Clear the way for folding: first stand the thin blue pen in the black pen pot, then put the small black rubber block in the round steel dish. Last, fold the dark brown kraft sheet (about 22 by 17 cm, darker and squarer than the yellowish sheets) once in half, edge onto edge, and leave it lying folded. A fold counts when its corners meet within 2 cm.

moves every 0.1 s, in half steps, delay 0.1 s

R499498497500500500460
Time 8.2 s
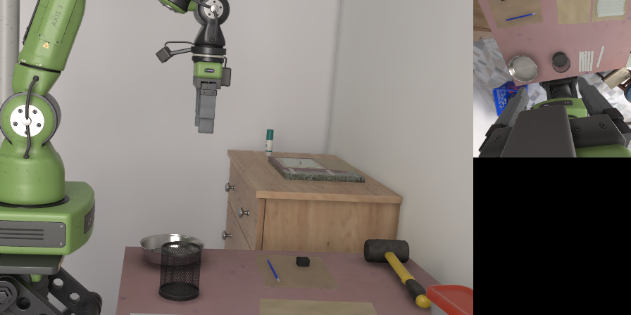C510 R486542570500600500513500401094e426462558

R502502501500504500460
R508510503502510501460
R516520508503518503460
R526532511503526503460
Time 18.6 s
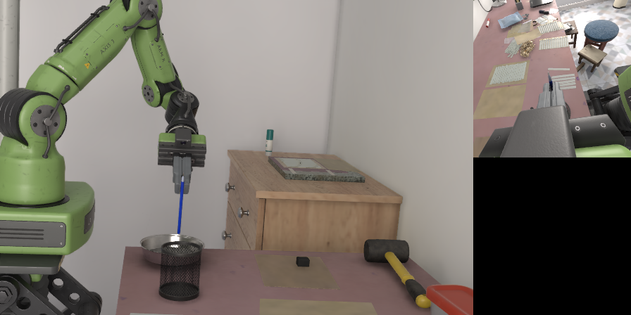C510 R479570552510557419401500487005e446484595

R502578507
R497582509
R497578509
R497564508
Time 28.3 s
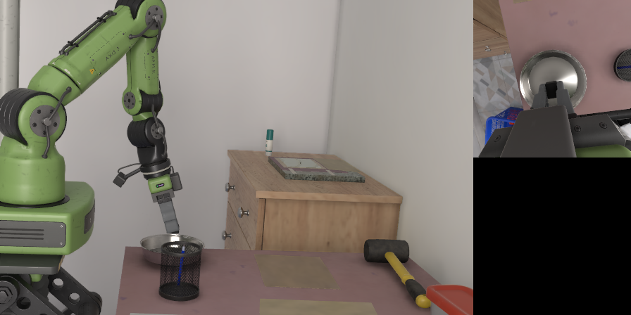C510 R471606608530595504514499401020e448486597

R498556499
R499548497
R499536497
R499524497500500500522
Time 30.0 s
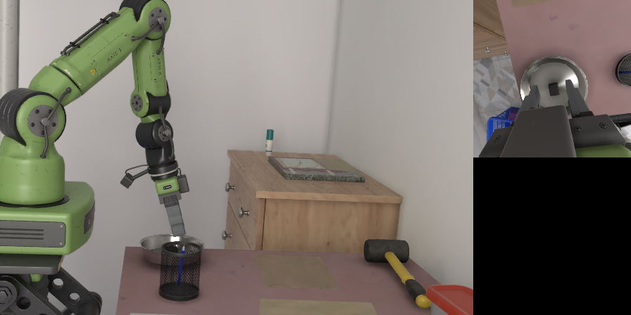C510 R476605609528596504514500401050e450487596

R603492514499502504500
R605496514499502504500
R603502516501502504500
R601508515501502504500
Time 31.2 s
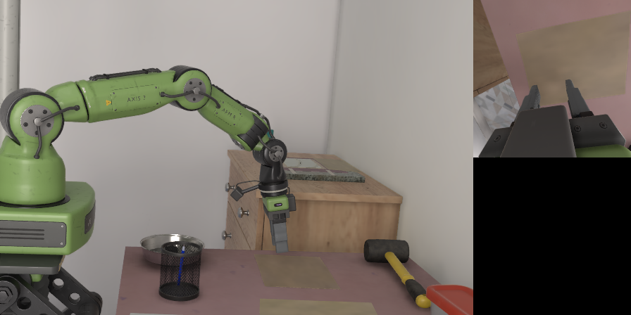C510 R536617618518598501509500400050e474523592

R526510505
hold
hold
hold
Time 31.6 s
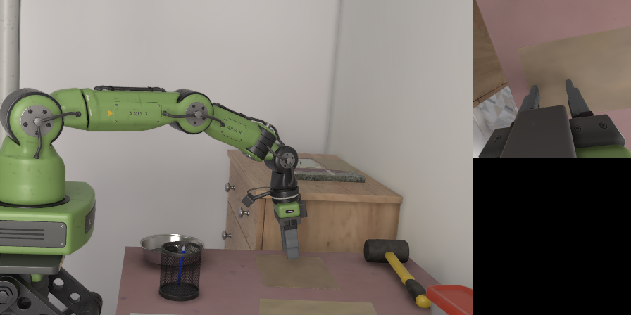C510 R541620619519598502509500400050e476535592

hold
hold
R497508497
R498518495
R499522497
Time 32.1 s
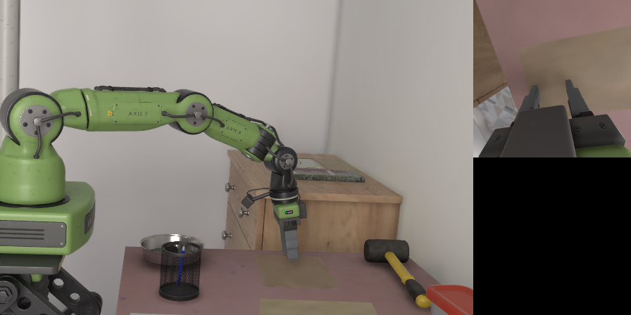C510 R541621619519598502509500400050e476535592

R499516497
R496510499
R499504497
hold
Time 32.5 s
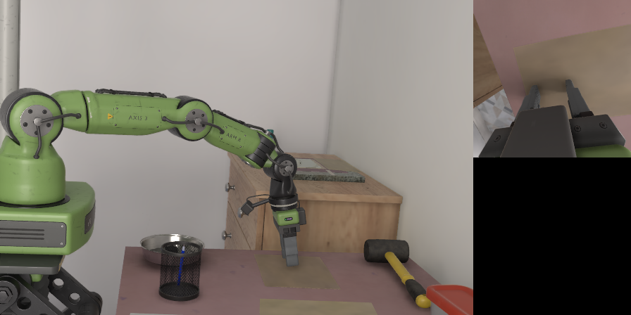C510 R541624619519598502509500400050e476539592

hold
R489502500499494502500
R477502505501488504500
R462502510500478506500
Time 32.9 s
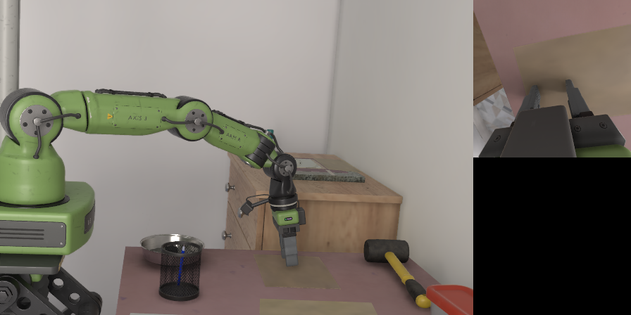C510 R541624619519598502510500401050e476539592

R453502513499472508500
R450502514497468508500
R448502513497468509500
R448502513497468509500
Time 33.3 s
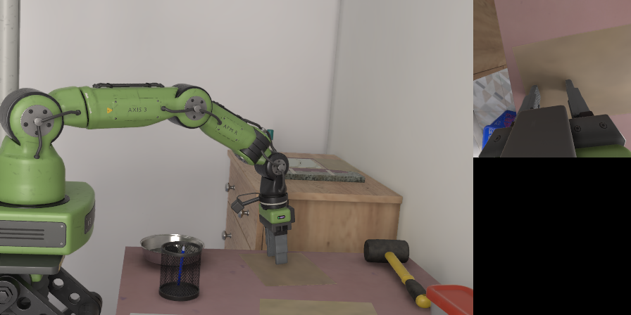C510 R532624622513599504530500405050e475532593

R448502513497468509500
R449502512497468509500
R449502512495468509500
R449502512495468507500
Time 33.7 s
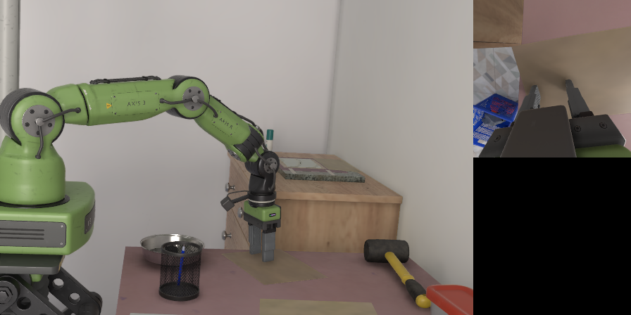C510 R523624625506600504551500414050e473528595

R449502512495468507500
R450502510495466509500
R452502510495468509500
R452500521499480508500
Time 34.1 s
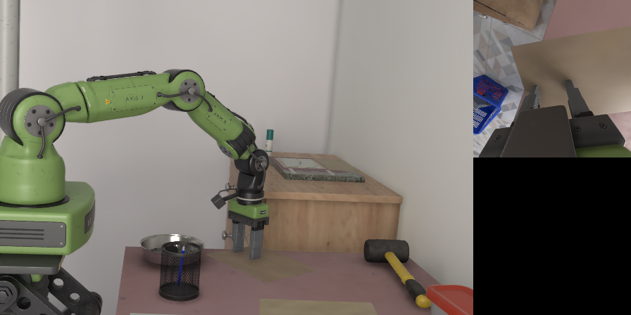C510 R513625628501600501569500428050e471525599

R452498532504492508540
R450498539506498506540
R448498543505500504540
R452498540503500503540
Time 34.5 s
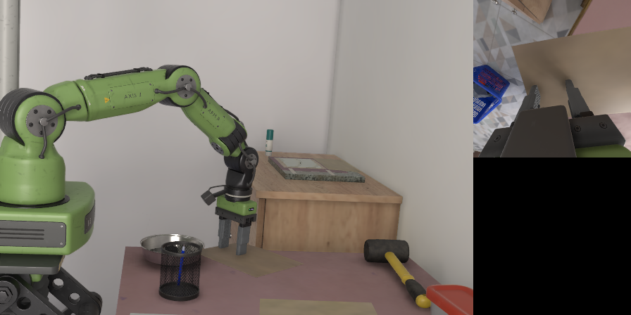C510 R504624634497600503573504432051e468523602

R461498533501500503537
R471498522
R480500514
R487500506
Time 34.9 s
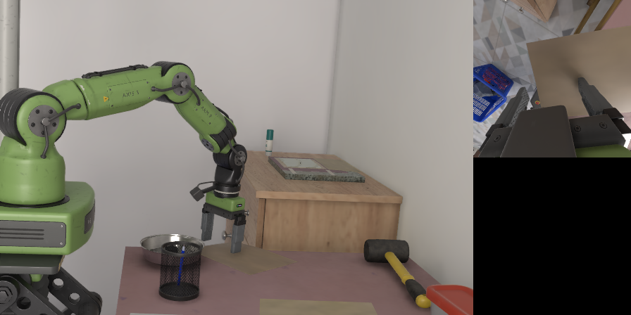C510 R498624640496600503573505432094e464521606

hold
R496500501
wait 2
R492504506494500494500
R486510510485500484500
